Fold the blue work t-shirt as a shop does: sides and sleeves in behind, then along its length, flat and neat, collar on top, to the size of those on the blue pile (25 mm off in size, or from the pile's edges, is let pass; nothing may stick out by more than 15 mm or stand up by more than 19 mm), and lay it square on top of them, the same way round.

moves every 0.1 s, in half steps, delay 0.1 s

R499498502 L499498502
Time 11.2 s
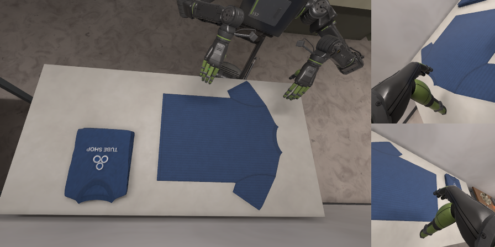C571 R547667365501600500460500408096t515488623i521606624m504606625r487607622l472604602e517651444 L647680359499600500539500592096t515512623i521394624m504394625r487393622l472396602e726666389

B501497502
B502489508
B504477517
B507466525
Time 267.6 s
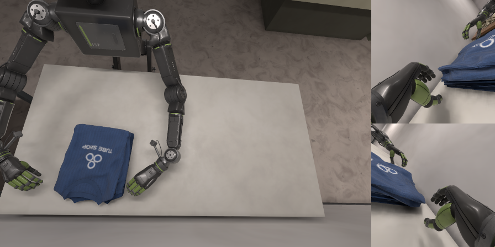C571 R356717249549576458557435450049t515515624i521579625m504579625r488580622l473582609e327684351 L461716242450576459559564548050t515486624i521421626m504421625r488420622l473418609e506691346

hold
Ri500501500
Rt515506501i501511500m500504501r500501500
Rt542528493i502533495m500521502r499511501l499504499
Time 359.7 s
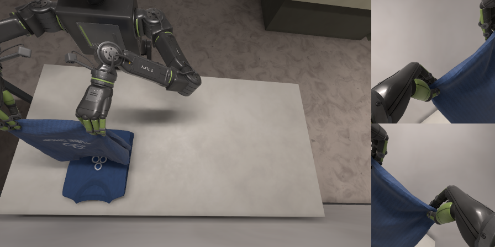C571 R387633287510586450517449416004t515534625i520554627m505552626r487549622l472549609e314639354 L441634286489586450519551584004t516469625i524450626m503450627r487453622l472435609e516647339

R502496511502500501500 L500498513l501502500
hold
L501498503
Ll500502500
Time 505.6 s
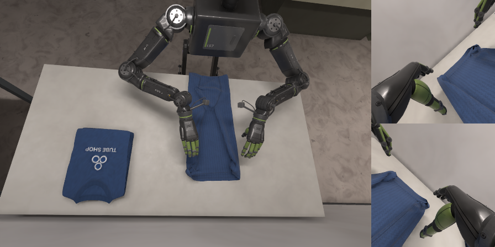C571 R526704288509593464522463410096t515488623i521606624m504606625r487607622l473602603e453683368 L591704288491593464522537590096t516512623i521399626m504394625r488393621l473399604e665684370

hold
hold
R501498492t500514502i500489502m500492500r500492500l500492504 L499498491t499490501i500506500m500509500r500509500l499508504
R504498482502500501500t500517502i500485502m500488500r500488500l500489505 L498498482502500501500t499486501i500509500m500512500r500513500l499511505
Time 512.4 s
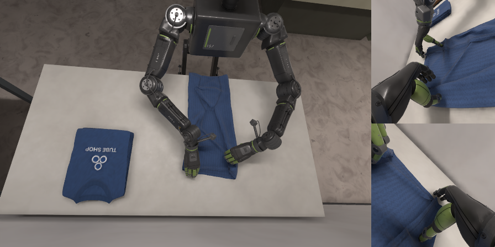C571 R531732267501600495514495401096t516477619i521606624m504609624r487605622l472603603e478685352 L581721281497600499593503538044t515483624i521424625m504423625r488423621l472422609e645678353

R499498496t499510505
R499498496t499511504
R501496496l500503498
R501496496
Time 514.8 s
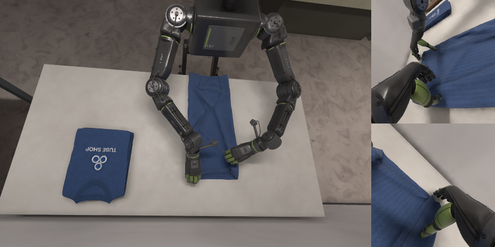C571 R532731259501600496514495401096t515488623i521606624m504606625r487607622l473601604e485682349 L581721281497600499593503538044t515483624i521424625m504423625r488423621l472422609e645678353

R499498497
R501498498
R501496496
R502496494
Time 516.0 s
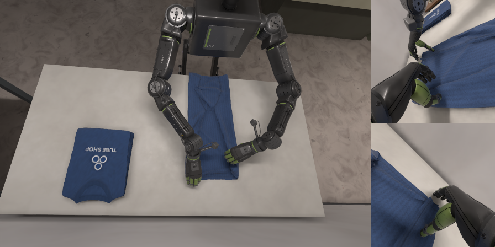C571 R532730257500600494514494401088t515494624i521595625m504599625r487600622l473593608e487681348 L581721281497600499593503538044t515483624i521424625m504423625r488423621l472422609e645679353

R499472504t500513500i500488500m500488500r500488500l500487501e493486495 L499508504
R497468503498498499500t500512500i500488500m500488500r500488500l500489500e491484497 L499508502
R493466502496494499500t500512500i500489500m500488500r500488500l499497500e485486499 L497510503
R481464500494488500500t500511500i500495500m500489500r500489500l500499500 L497510503
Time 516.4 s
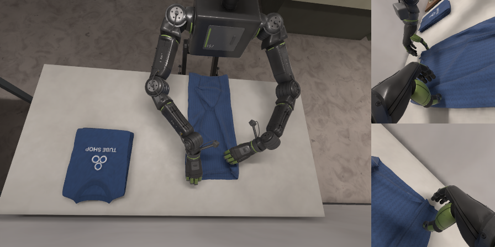C571 R531723257501600493516492402056t515510624i521580626m504584625r487584622l473580609e484678348 L581723281497600499593503538044t515483624i521424625m504423625r488423621l472422609e645680353

R471462498492482499500t500504500i500496500m500495500r500495500l500499500 L497512503
R465462498492480497500t500503500m500496500r500496500 L497512503
R464466500492480497500i500497500m500499500 L497512503
R468472501492482497500t500508499i500495499m500497499 L499510504
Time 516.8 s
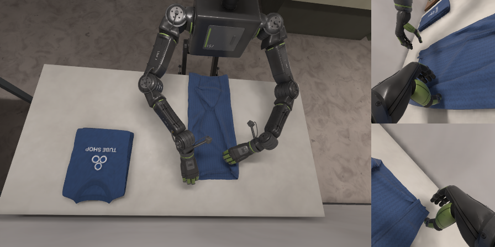C571 R524716256504599487529486405045t515516624i521576626m504577625r487577622l473579609e475676350 L581727281497600499593503538044t515483624i521424625m504423625r488423621l472422609e644681353

R473478503492484497500t500501500i500501500m500499500 L501508504
R478484503492486497500i500502500 L501506503
R480486502494488498500 L499504502
R484490503497490497500 L499502502
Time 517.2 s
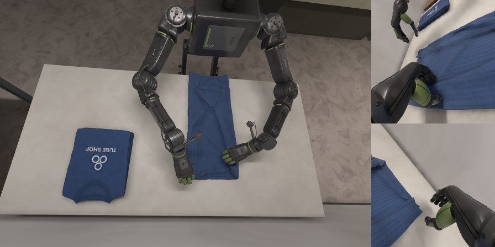C571 R519712256507598482539481410043t515518624i521576625m504576625r487577622l473579609e470676352 L580728281497600499593503538044t515483624i521424625m504423625r488423621l472422609e644682354

R486492504497492497500 L501502503
R492496504
hold
hold
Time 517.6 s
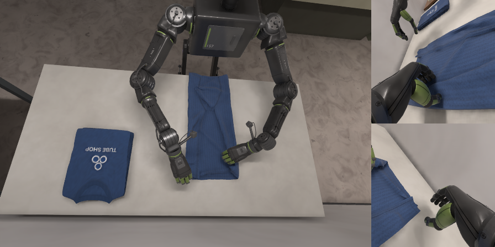C571 R517712256509598481542479412044t515518624i521576625m504576625r487577622l473579609e468676353 L581729281497600499593503538044t515483624i521424625m504423625r488423621l472422609e644682354

Lt500500501
hold
hold
R501498503
hold
R501498503
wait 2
L499500502t500494499i500504500m500505500r500505500l500505500
L501502503
L501504503t500495500i500504500m500505500r500505500l500505500
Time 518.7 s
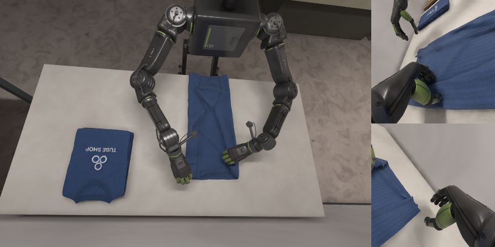C571 R518712256509598482542479412044t515518624i521576625m504576625r487577622l473579609e468676353 L581729281497600499593503538037t515479624i521427625m504427625r488427621l472425609e643682354

Lt500497500i500504500m500505500r500505500l500505500
Lt500497500i500504500m500505500r500505500l500505500
Lt500496500i500504500m500505500r500505500l500505500
L501500503t500496500i500504500m500505500r500505500l500505500
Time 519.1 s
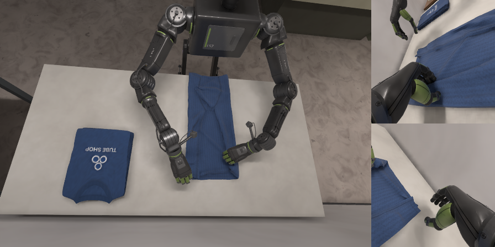C571 R518712256509598482542479412044t515518624i521576625m504576625r487577622l473579609e468676353 L581730281497600499593503538028t515476624i521431625m504433625r488433621l472431609e643683354

Lt500496500i500504500m500505500r500505500l500505500
Lt500495500i500504500m500505500r500505500l500506500
Lt500495500i500504500m500505500r500505500l501506500
Lt500495500i500504500m500505500r500505500l501506500
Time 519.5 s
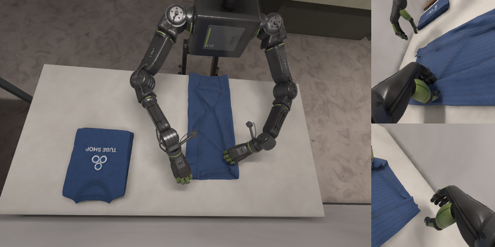C571 R518712256509598482542479412044t515518624i521576625m504576625r487577622l473579609e468676353 L581730281497600499593503538019t515471625i521436625m504439625r488439622l472439609e644683354

L502498501t500495500i500505500m500505500r500505500l500506500
Lt500494500i500505500m500505500r500505500l500505500
Lt500494500i500505500m500505500r500505500l500506500
Lt500493500i500505500m500505500r500505500l500506500
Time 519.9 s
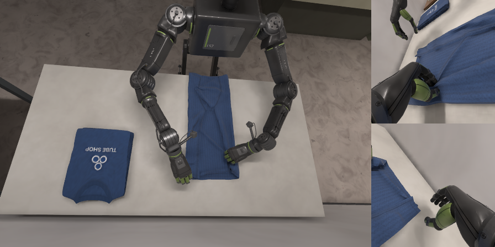C571 R518712256509598482542479412044t515518624i521576625m504576625r487577622l473579609e468676353 L581730281497600499593503538009t515467625i521441626m504445626r488445622l472446610e644683354

Lt500493500i500506500m500506500r500505500l500506500
Lt500492499i500506499m500506499r500505500
Lt500491499i500507499m500506499r500505500
Lt500493499i500507499
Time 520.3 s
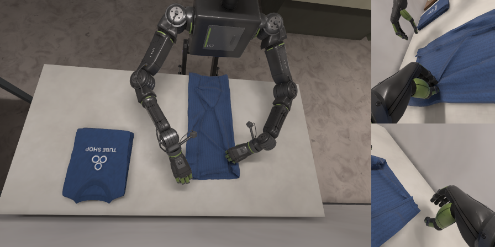C571 R518712256509598482542479412044t515518624i521576625m504576625r487577622l473579609e468676353 L581730281497600499593503538001t515463626i521446626m503449626r487451622l472451610e644682354

Lt500495499
R501498503 Lt500492497i500504498
L499494502t501484495i500507497m501506497
L497484503t501477492i499509496m501507496
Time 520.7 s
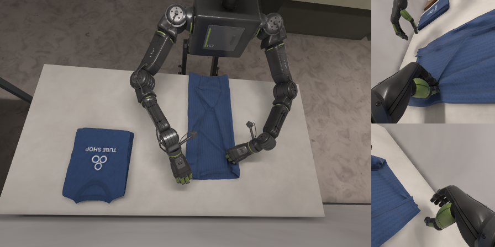C571 R518712256509598482542479412044t515518624i521576625m504576625r487577622l473579609e468676353 L581729281497600499593503538000t515464626i521450625m503450627r488453622l472452610e643682354

L495472502t502474491i499509496m501508496
L494466500e499480491
L491462501
L489462500
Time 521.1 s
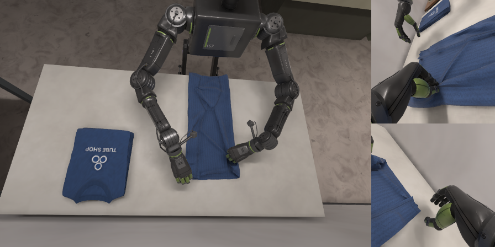C571 R518712256509598482542479412044t515518624i521576625m504576625r487577622l473579609e468676353 L579722281497600499593503538000t516463626i521450625m503451626r488453622l472452610e644679352

L489464500
L487466500t501474491
L489470502
L490476503
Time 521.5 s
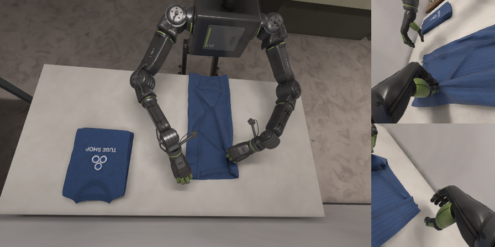C571 R518712256509598482542479412044t515518624i521576625m504576625r487577622l473579609e468676353 L577716281497600499593503538000t516463626i521450625m503452626r488453622l472452610e643676351

L494484500
L497492501
hold
hold
hold
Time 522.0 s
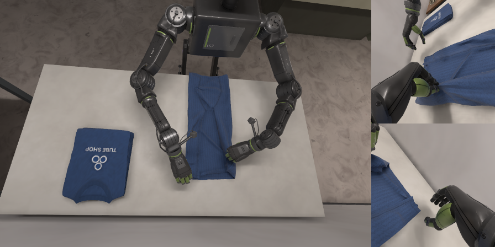C571 R518712256509598482542479412044t515518624i521576625m504576625r487577622l473579609e468676353 L576714281497600499593503538000t516462626i521450625m503452626r488453622l472452610e643675350

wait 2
L512498502
L525498502
L533498503500498500500
L537498503500496500500
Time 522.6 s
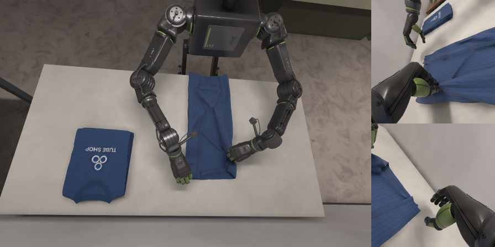C571 R518712256509598482542479412044t515518624i521576625m504576625r487577622l473579609e468676353 L579714281497600499593503538000t516462626i521450625m503452626r488453622l472452610e645675352

L542500502
L542502502500498500500
L544502503500496500500
L542504502
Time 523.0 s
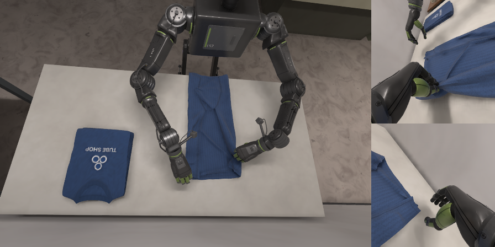C571 R518712256509598482542479412044t515518624i521576625m504576625r487577622l473579609e468676353 L588715281497600499592503540000t516462626i521450625m503452626r488453622l472452610e650676355

L539512503500498500500
L537518503500496500500
L535522502
L531524502500498500500e510504508
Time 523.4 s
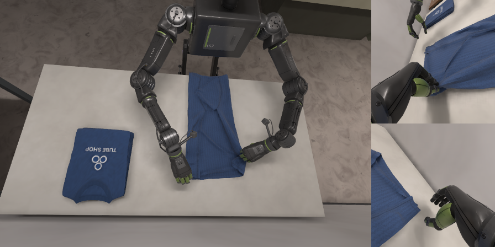C571 R518712256509598482542479412044t515518624i521576625m504576625r487577622l473579609e468676353 L597718281497600498591504542000t516462626i521450626m504452626r488453622l472452610e654678357

L525522502500498500500
L518518502
L510510501498498499500
L503502503
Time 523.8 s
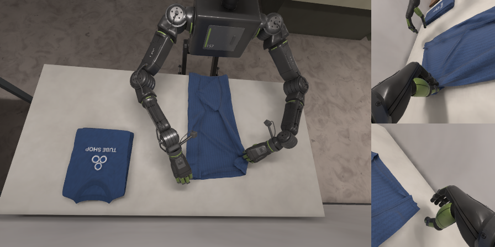C571 R518712256509598482542479412044t515518624i521576625m504576625r487577622l473579609e468676353 L602723281496600499590504543000t516462626i521450626m504453626r488453622l472452610e656679359

hold
hold
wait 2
L501502503
R501498503 L504506501t501482494i499504498m501500499r499495501l499495501
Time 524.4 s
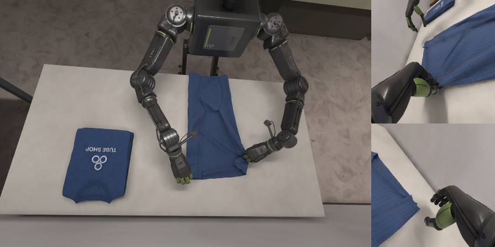C571 R518712256509598482542479412044t515518624i521576625m504576625r487577622l473579609e468676353 L602724281497600498590504544000t516462626i521450626m504453626r488453622l472452610e656679359

L504508501t500500498i500491501m500487500r499488501l498487501
R503498503 L501506503t499517499i500481501m500476500r500479500l499476500
L501504503t500519498i500477499m500480500r501480499l501479499
L504500501t500517499i500483499m500488500r501488499
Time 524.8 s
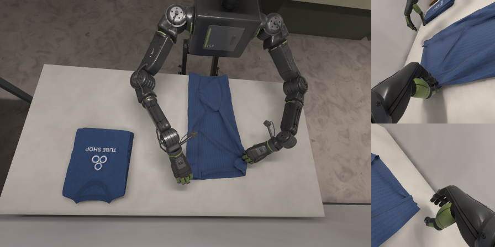C571 R518712256509598482542479412044t515518624i521576625m504576625r487577622l473579609e469676353 L603726281497600498590504544018t515470625i521439627m504435626r487437622l470433610e656680360

R501498503 Lt500507499i500491498m500493499r500492500l502493499
R504496501 L501492503m500496500r500495500
L499484502
R501498503 L498478499
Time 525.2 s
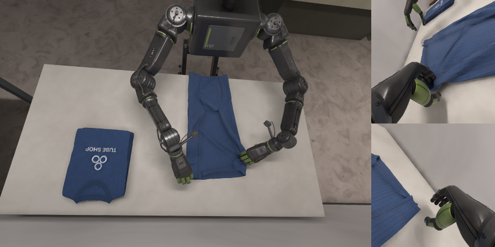C571 R519712256509598482542479412044t515518624i521576625m504576625r487577622l473579609e469676353 L603725281497600498590504544040t515481624i521426625m504426625r487426622l473423609e656679360

R503498503500498500500 L494474494500496500500
R507498505500496500500 L489470490499492502500i500500501
R509498503498496499500 L483468483499488502500
R511500504498496499500 L476470477499488502500
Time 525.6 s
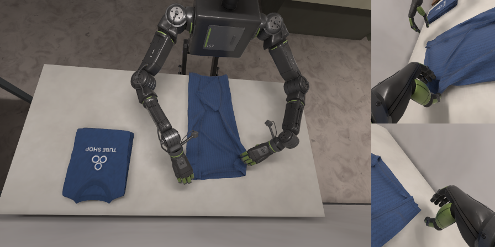C571 R520712256509598482544479413044t515518624i521576625m504576625r487577622l473579609e469676352 L602720278496600498588505548041t515481624i521425625m504426625r488425622l473423609e655677358

R511500506500496500500 L476478477499490502500
R509500505500494500500 L478490479499490502500
R509500503500494500500 L479496482499490502500
R511500504500494500500 L481498487498490499500
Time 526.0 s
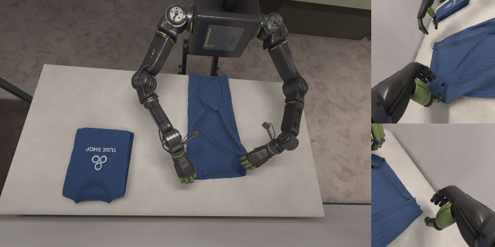C571 R522713256510598482547479414044t515518624i521576625m504576625r487577622l473579609e470677352 L596716273495600497584506555040t515481624i521425626m504426625r488425622l473423609e650676354

R511498506500494500500 L483500488498492499500
R509498505500496500500 L485502488497492501500
R507500505500496500500 L486504491499492502500
R507500505500496500500 L487504495
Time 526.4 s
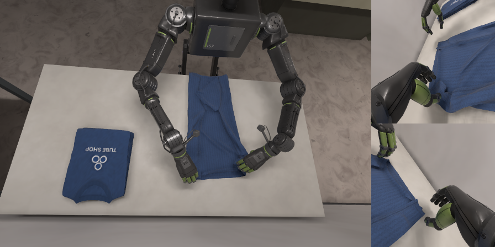C571 R525713257511598482551479416044t515518624i521576625m504576625r487577622l473579609e471677352 L593717270494600496579507560040t515481624i521426626m504426625r488425622l473423609e647676353

R505498504 L492502497500498500500
hold
hold
hold
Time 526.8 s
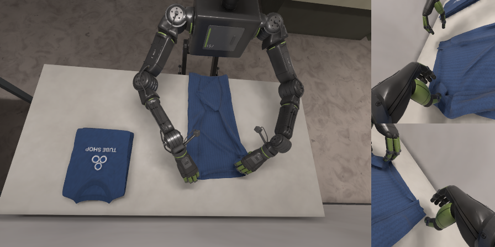C571 R525713257511598483552479417044t515518624i521576625m504576625r487577622l473579609e472677352 L592718269495600496579507561040t515481624i521426626m504426625r488425622l473423609e646676352

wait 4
R499496502 L494504500500504500500
L488512498500510500500
R499498502 L482518496500516500500
L484522497501518498500
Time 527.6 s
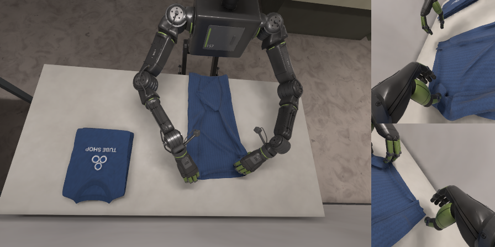C571 R525713257511598483552479417044t515518624i521576625m504576625r487577622l473579609e472677352 L590720268494600497582507557040t515481624i521426626m504426625r488425622l473423609e642677351

L486524497501518498500
L490524499501516498500
L494524500501510498500
L497522501501506498500
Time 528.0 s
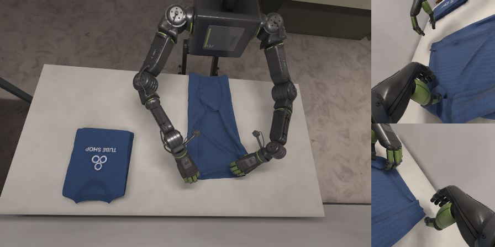C571 R525713257511598483552479417044t515518624i521576625m504576625r487577622l473579609e472677352 L587726267495600498588505546040t515481624i521426626m504426625r488425622l473423609e635677348

L499518502499504497500
L499514504
L501508504501502498500
hold
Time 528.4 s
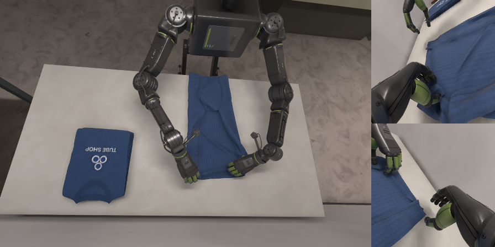C571 R525713257511598483552479417044t515518624i521576625m504576625r487577622l473579609e472677352 L587730267497600498590504544040t515481624i521426626m504426625r488425622l473423609e632678348

L501498503500500500500
L501498503
Lt500496501i500506500m500505500r500505500l500505500
hold
Lt500496500i500507500m500505500r500505500l500505500
